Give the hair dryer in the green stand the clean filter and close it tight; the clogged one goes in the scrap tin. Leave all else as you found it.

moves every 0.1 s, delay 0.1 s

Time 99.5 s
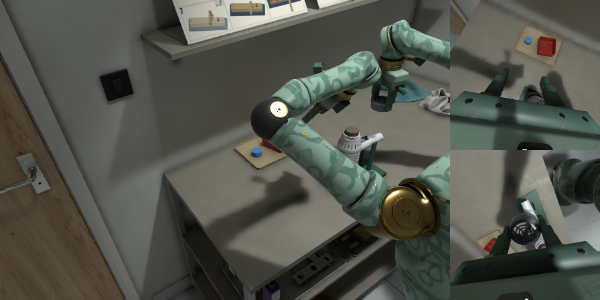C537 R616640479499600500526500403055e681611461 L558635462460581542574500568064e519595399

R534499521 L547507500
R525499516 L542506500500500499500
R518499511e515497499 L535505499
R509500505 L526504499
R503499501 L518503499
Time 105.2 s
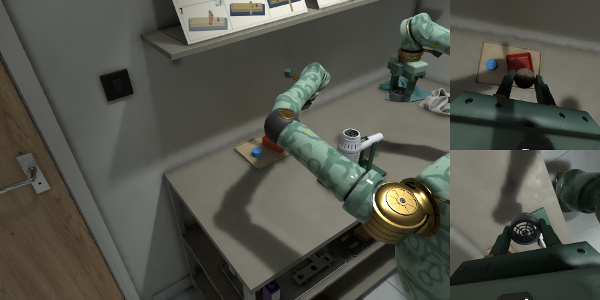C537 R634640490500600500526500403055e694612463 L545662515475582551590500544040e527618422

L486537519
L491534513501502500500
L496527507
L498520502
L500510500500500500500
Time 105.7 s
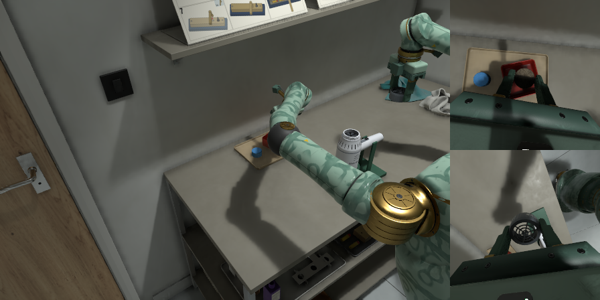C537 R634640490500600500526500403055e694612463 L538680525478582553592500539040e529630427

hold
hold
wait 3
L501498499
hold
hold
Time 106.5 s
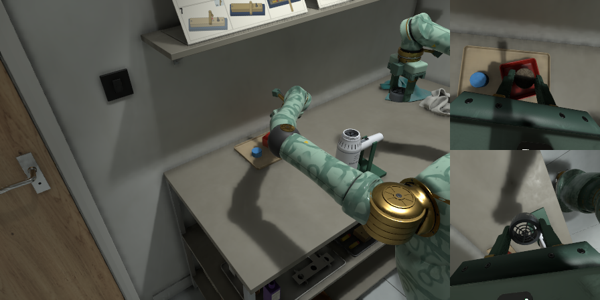C537 R634640490500600500526500403055e694612463 L538683525478582553592500539040e530632427

hold
L499506499
L499514499
L500521499
L500524499
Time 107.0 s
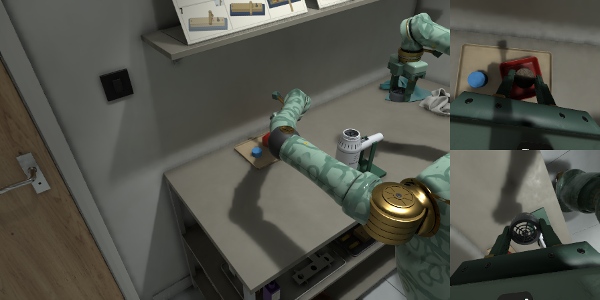C537 R634640490500600500526500403055e694612463 L538687525478582553592500539040e529633427

L500521499
L500517500
L501512500
L501509499
L500505499
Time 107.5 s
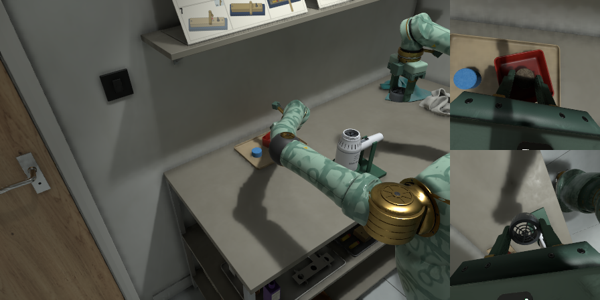C537 R634640490500600500526500403055e694612463 L538697525478582553592500539040e530639427

L500503499
L500501499
hold
hold
hold
L500499500500500500509
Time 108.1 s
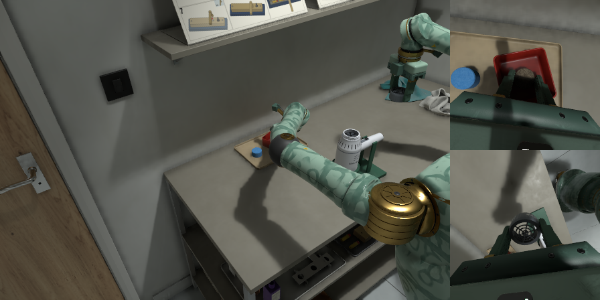C537 R634640490500600500526500403055e694612463 L538698525478582553592500539040e530640427

hold
hold
hold
L500493499
L500481499
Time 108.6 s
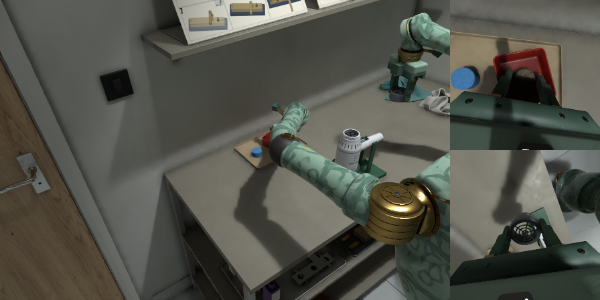C537 R634640490500600500526500403055e694612463 L538698525478582553592500539049e530640428

L494473495
L484472488
L472480480500500500515e475493479
L464491475
L463498475
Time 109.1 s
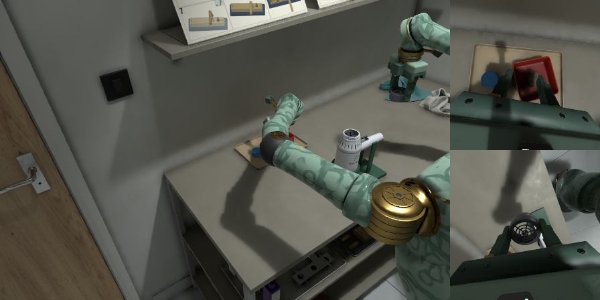C537 R634640490500600500526500403055e694612463 L529687519478582553592500538049e523634422

L468499477
L475501482
L482503487
L490504493
L496502497
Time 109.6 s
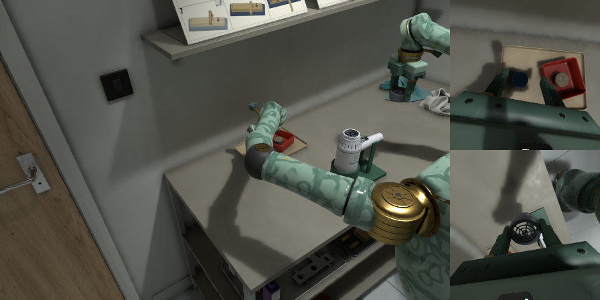C537 R634640490500600500526500403055e694612463 L515688509478582553592500538064e513634410

hold
hold
L500507499500500500497
L500516499500500500496
L500521499
L499520500500500500497
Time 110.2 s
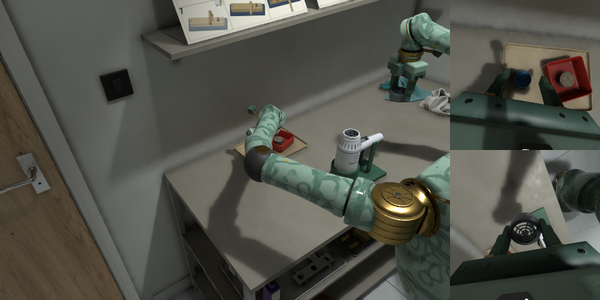C537 R634640490500600500526500403055e694612463 L514692509478582553592500538060e512636410

L500516500
L501511499
L500506499
hold
hold
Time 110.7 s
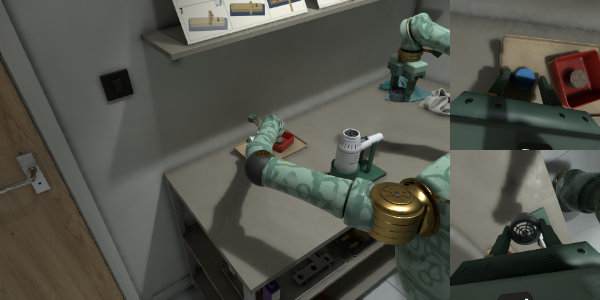C537 R634640490500600500526500403055e694612463 L514700509478582553592500538057e513640410

hold
L501499499500500500497
L500499499500500500496
hold
L500499500500500500497
hold
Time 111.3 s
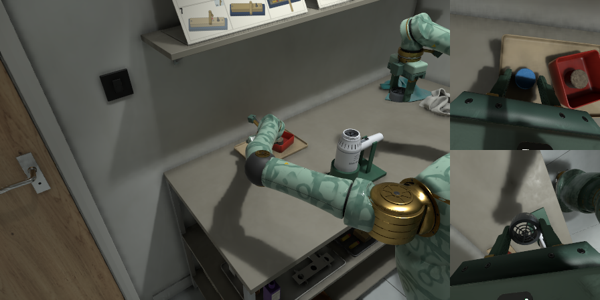C537 R634640490500600500526500403055e694612463 L514700509478582553592500538053e513640410

L501499499501500500497
hold
L500499499500500500497
hold
L500499500500500500497
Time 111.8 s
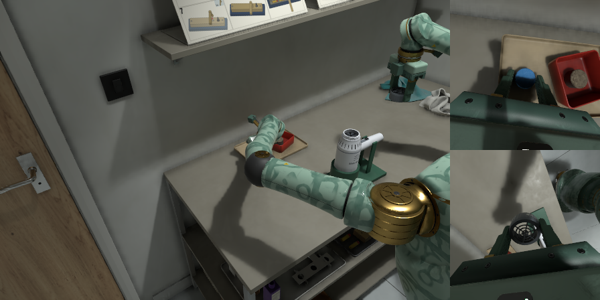C537 R634640490500600500526500403055e694612463 L514700509478582553592500538044e512640410

hold
L501500500500500500497
L501500499
hold
hold
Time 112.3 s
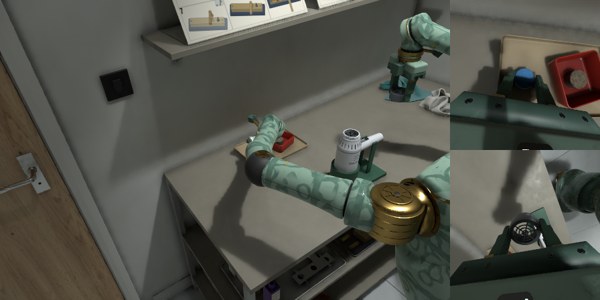C537 R634640490500600500526500403055e694612463 L514700509478582553592500538040e513640410

hold
L500487500
L500472499
L503458498
L507453495
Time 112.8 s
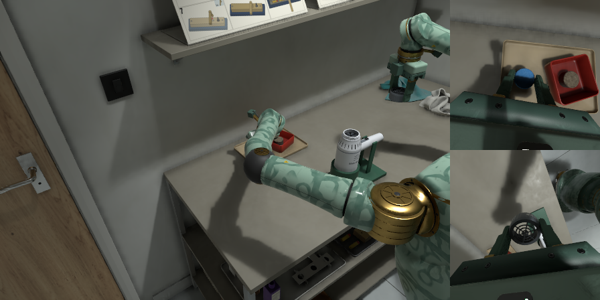C537 R634640490500600500526500403055e694612463 L514692509478582553592500538040e512638410

L514453491500497501500
L521456486500495500500
L527460482500494500500
L530462480500494500500
L531464480499494500500
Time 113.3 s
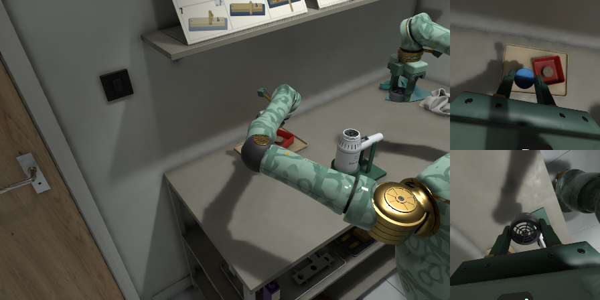C537 R634640490500600500526500403055e694612463 L524669502474582552589500545040e511625407

L532464480499494500500
L532464479500494500500
L533465478500494500500
L535469477499494500500
L537473476499494500500
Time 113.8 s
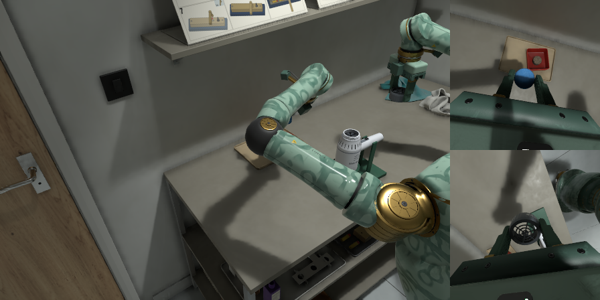C537 R634640490500600500526500403055e694612463 L541650491469582549584500554040e514613407

L540479475500495500500
L542485474500495500500
L543492473500494500500
L544497472499494500500
L544500472499494500500
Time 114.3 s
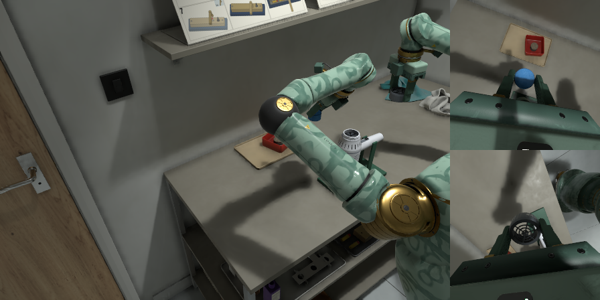C537 R634640490500600500526500403055e694612462 L563641477464581545578500563040e523601410

L543501472500494500500
L539502475
L533502479
L525501485e515499511
L518501489e511501509
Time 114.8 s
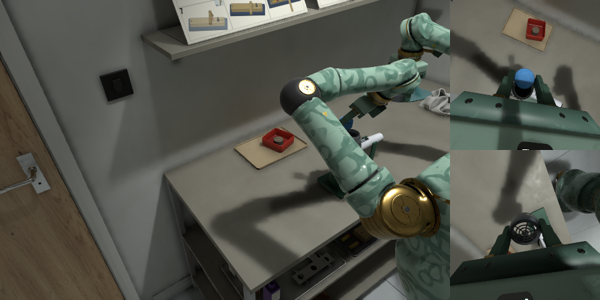C537 R634640490500600500526500403055e694612463 L583642464460581543574500568040e536594416

L510501494e506499504
hold
hold
hold
hold
hold
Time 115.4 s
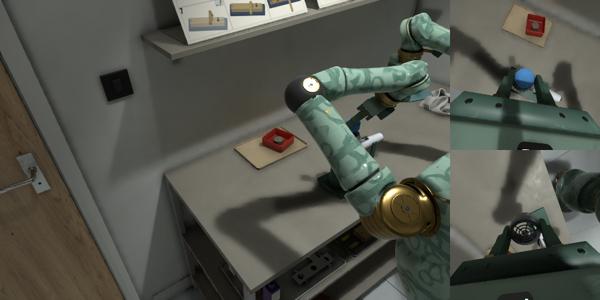C537 R634640490500600500526500403055e694612462 L586642462461582542574500568040e539594418

L500501499500500499500
L499504500
L499505500
L500504500
L501504499
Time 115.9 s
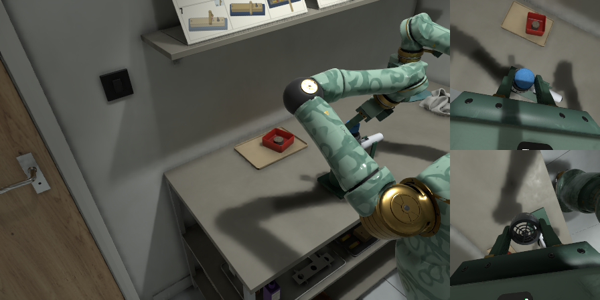C537 R634640490500600500526500403055e694612462 L586644462462582542574500568040e538595419

L500505499
L500505499
L500504499
L500504499
L500505500
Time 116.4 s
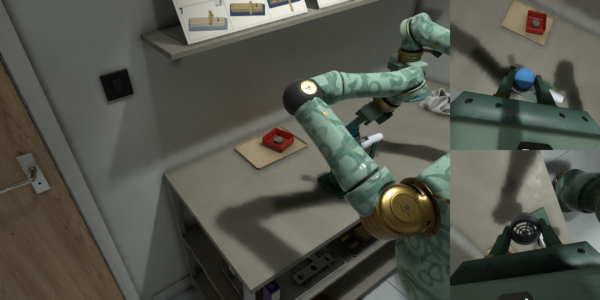C537 R634640490500600500526500403055e694612462 L586647462462582542574500568040e538596420

L500505500
L500504499
L500504499
L500504500
hold
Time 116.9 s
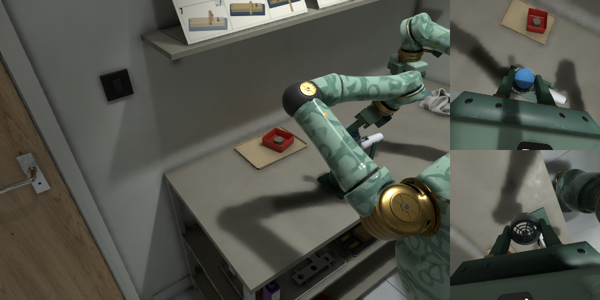C537 R634640490500600500526500403055e694612462 L586649462461582542574500568040e538598421

L500499499
hold
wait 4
L500500500500500500516
hold
hold
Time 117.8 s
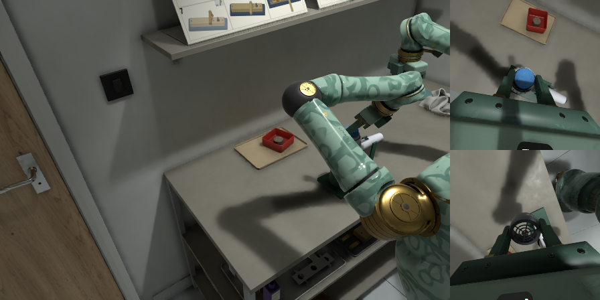C537 R634640490500600500526500403055e694612462 L586649462462582542574500568042e538598421

hold
L501498499
L500488499
L498475499
L482473499
R499499498 L462478499
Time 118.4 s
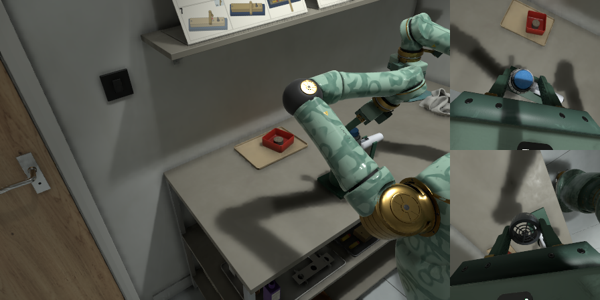C537 R634640490500600500526500403055e694612462 L586644462462582542574500567056e538595419

R490500493 L449486499
R479500486500499500500 L445492499
R467500478500498500500 L445494499e465513467
R459500473500497500500 L445494499500499501500e468514467
R455501470500497500500 L444495499e472514467
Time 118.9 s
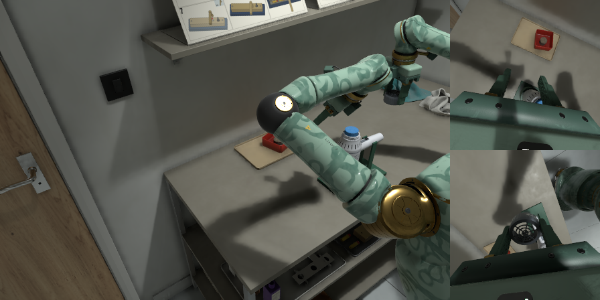C537 R625640485500600500527500404055e688611462 L560637462462582542574499567056e519597402

R454501469500498500500 L445494499
R454502469500498501500 L450495498
R455502471500497501500 L457496499
R460503473 L468496500
R466504477501498500500 L477497500
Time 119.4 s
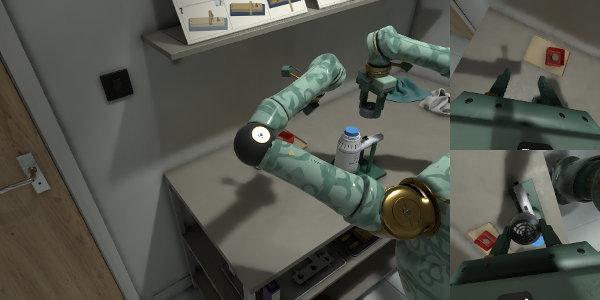C537 R600641469500600500532500405055e667609457 L532635462462582542574500568056e507604386

R475503482 L487498499
R481502487500499501500 L496499499
R490501493500499501500
R497501497
hold
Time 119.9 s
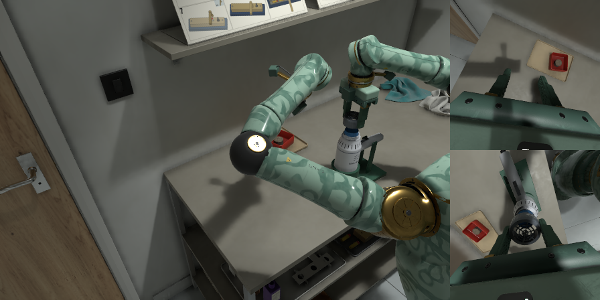C537 R587642461500600500534500406055e654610451 L526634462461582542573500568056e505606383

hold
hold
hold
R501504499
R502508499
R502511499
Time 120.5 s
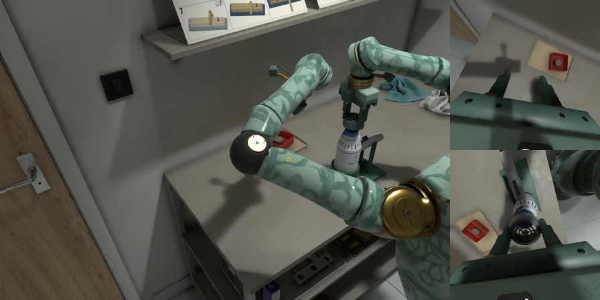C537 R587644461500600500535500406055e655611451 L526634462461582542573500568056e505606383

R501512499
R501511499
R501509499
R500507500
R500506500
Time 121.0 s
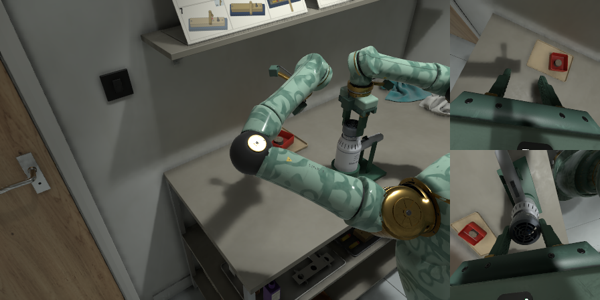C537 R588650460500600500534500406055e656615453 L526634462461582542573500568056e505606383

R500504499
R501502499
hold
hold
R500501500499502500500
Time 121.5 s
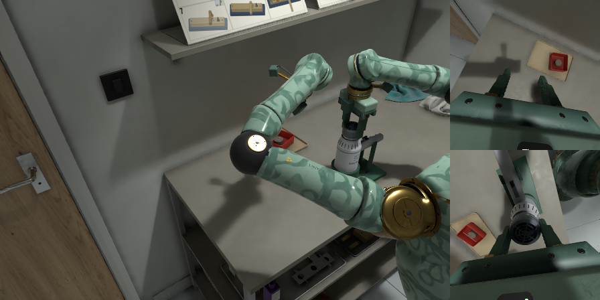C537 R588651460500600501535501406055e656617454 L526634462461582542573500568056e505606383

R500501501500514500500
R501501501500528500500
R501500501500541501500
R501499500501550501500
R500500500501553501500
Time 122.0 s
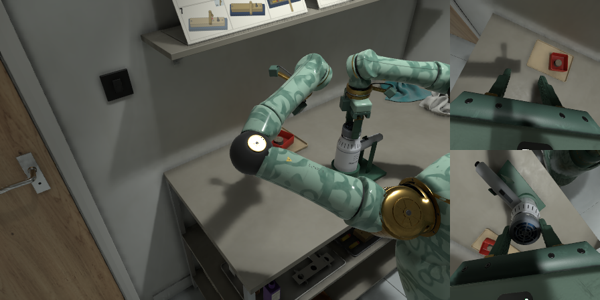C537 R588652461500600500487500401055e657613453 L526634462461582542573500568056e505606383

R500501500501554501500
R501501501501555501500
R502501501501555500500
R504501501502555499500
R504501500502554499500
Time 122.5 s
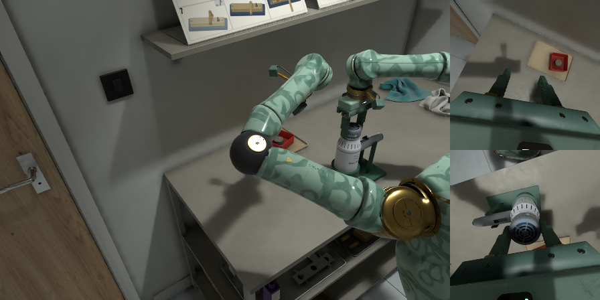C537 R587652461499600499409498460055e659604451 L526634462461582542573500568056e505606383

R504501500502554499500
R503502500501555499500
R502502499501555499500
R501502499501554499500
R501501500501554499500
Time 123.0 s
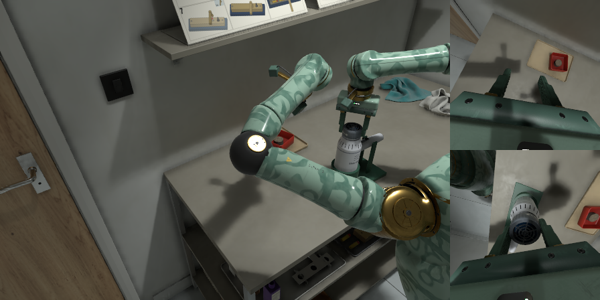C537 R588652460498600499418499558055e659596446 L526634462461582542573500568056e505606383

R501501501501554499500
R502502501501554499500
R503502500502554499500
R503501500502554499500
R502501500502555499500
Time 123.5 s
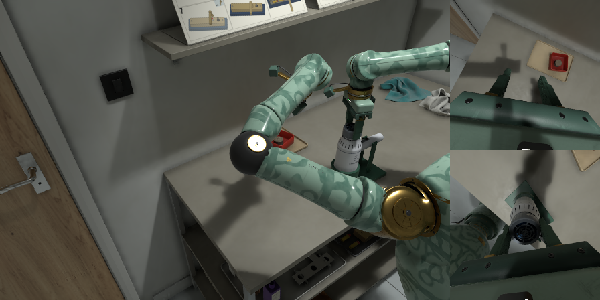C537 R588652460499600499506501600055e658592443 L526634462461582542573500568056e505606383

R502501500502555499500
R502502500502554499500
R502501500502554499500
R501501500502554499500
R501501500502554498500
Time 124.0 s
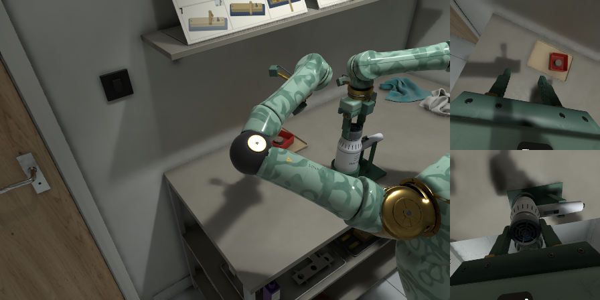C537 R588652460498600498589503546055e658592443 L526634462461582542573500568056e505606383

R501501500502553498500
R502501500502543498500
R502501500502531498500
R502501500502517498500
hold
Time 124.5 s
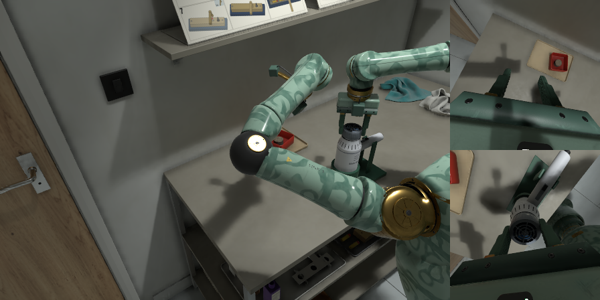C537 R587652460498600499595501470055e658593443 L526634462461582542573500568056e505606383

hold
R502501500501499498514e499503501
hold
hold
hold
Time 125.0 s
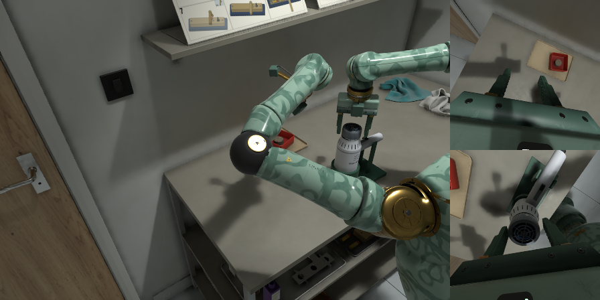C537 R588653461500600500595500468069e658593443 L526634462461582542573500568056e505606383

R500500499500497500500
R501500500500486500500e503512511
R502500500500473499500e504524519
R501500500500461499500e503530520
R500500500499452499500
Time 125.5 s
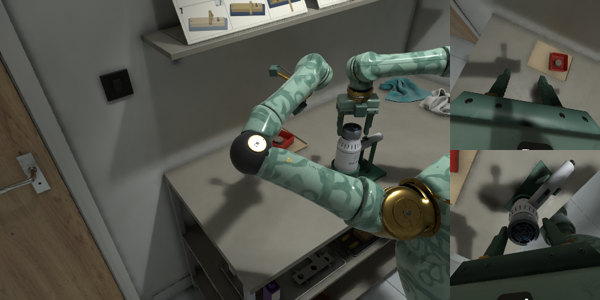C537 R588653460500600500600500496069e659598447 L526634462461582542573500568056e505606383

R500499500499448499500
R500499499499447499500
R500500499500447499500
R500500499500448499500
R500500499499448499500
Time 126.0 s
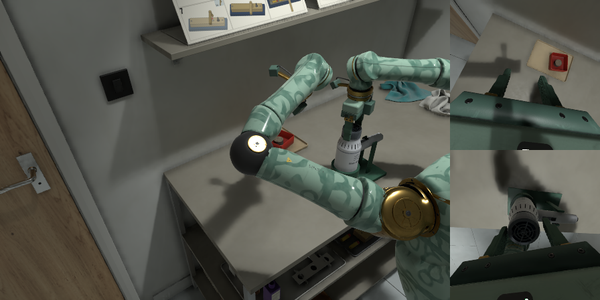C537 R588653461500600500559500581069e658610453 L526634462461582542573500568056e505606383

R500500499499447499500
R500500499499447499500
R500499499500448499500
R500499499500448499500e498507500
R500500499500448499500e499503500
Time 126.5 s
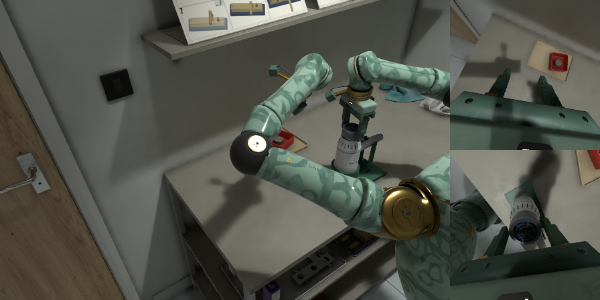C537 R588653461500600500465500594069e656619455 L526634462461582542573500568056e505606383

R500500499499447499500e501502500
R500500500499447499500e500500500
R500499500500447499500e502499500
R501499499500447499500e501499500
R501499499499448499500e500501500
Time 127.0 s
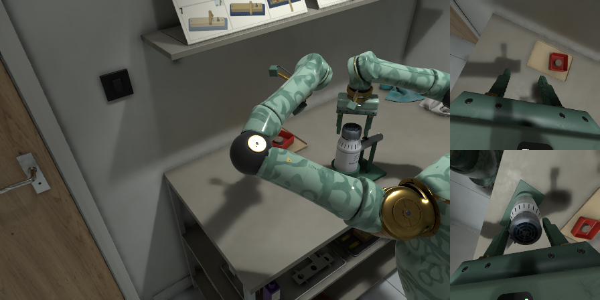C537 R588653461500600500402500522069e656620455 L526634462461582542573500568056e505606383

R500500499499448499500e500501500
R500500500500447499500e500501500
R500499500500447499500e501501500
R500499499499447499500e502500500
R500500499499447499500e501499500
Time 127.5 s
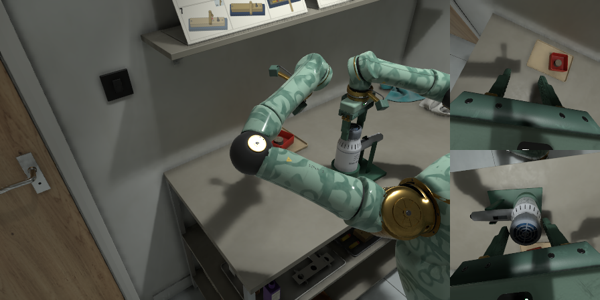C537 R588653461500600500428500430069e656620455 L526634462461582542573500568056e505606383

R501499500499447499500e501499500
R501499499500448499500e501500500
R500500499500448499500e500502500
R500500500499449499500e499504500
R500500500499458499500
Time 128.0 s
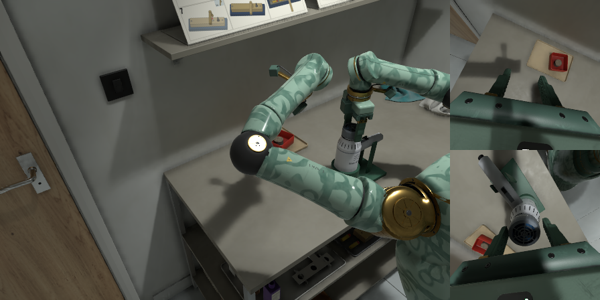C537 R588653460500600500518500402069e656620455 L526634462461582542573500568056e505606383

R500499499500470500500
R500499499500484500500
hold
R500500499500499500500
R501500499500500500460
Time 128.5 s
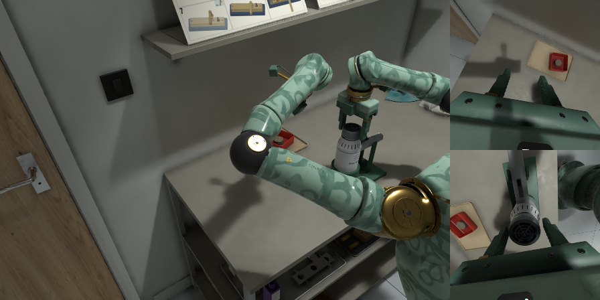C537 R588653461500600500554500416069e655623455 L526634462461582542573500568056e505606383

R501499500500500500460
R500499500500500500460
R500499499500500500490
R501499499500503500490
R501499500500514500490
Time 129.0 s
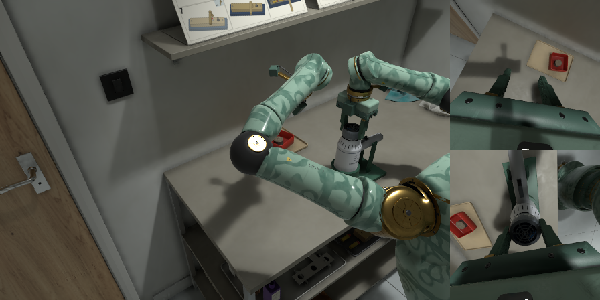C537 R588653461500600500554500416055e655623455 L526634462461582542573500568056e505606383

R500500500501526501500
R500500499501539501500
R501500500501548501500
R501500500501552501500
R501500501502552501500
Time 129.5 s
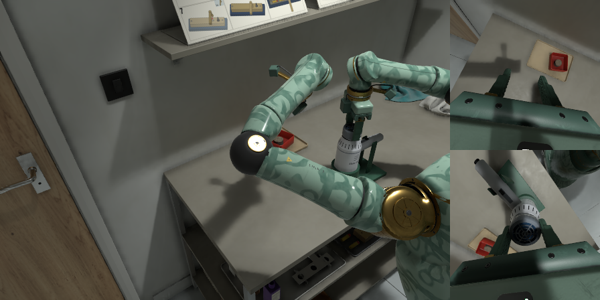C537 R588653460500600499491499400055e657617454 L526634462461582542573500568056e505606383

R501500501502552501500
R501500501502552500500
R501500501503552500500
R501500501503552500500
R501500502503552499500
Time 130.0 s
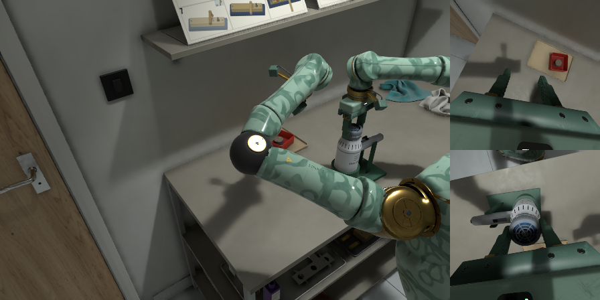C537 R588653460499600498412498452055e659608452 L526634462461582542573500568056e505606383

R501500502503552499500
R502500502503552499500e500492496
R503500502503552499500e499498499
R503500502503552498500e498499498
R502500501502552498500e497500498
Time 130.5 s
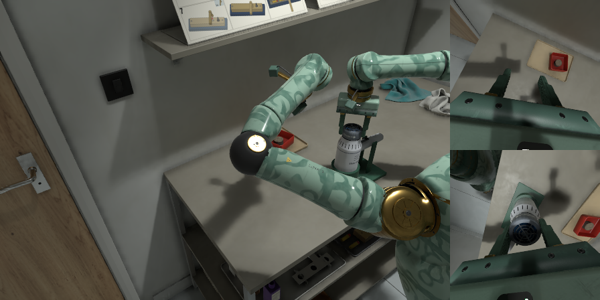C537 R588653460498600498411499547055e660603450 L526635462461582542573500568056e505606383

R502500501502552498500e497502499
R502500501502552499500e498500499
R502500500502552499500e498500499
R502500500502552499500e498498498
R502500501502552500500e499498499
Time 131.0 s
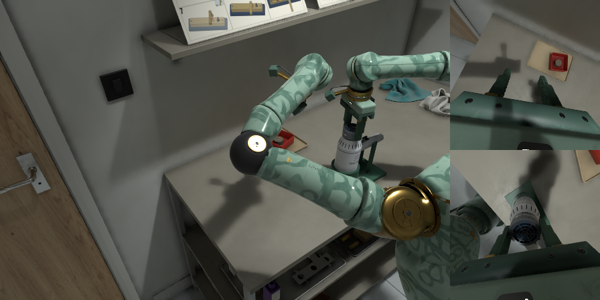C537 R588653460499600499490501599055e659603450 L526634462461582542573500568056e505606383

R502500501502552500500e500498499
R502500501502552499500e499500499
R502500501502552499500e499500499
R502500501503552499500e499498498
R502500501503552499500e499499499
